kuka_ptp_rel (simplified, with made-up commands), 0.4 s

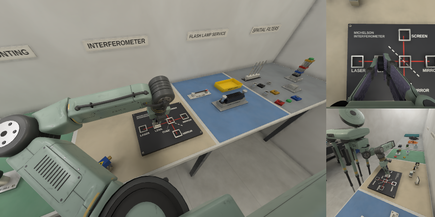R joints -48 99 69 140 -91 -97 87, 574 -120 68, 35 -1 -94, 0 -100 1, 11. Torso joints 612. Base. Camera 232 -28 493, 67 -25 -70, -35 -94 0

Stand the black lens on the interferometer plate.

PTP_REL {A1 -0.06, A2 -0.14, A3 -0.15, A4 0.01, A5 -0.19, A6 0.07, A7 0.05}
GRIP(23.6)
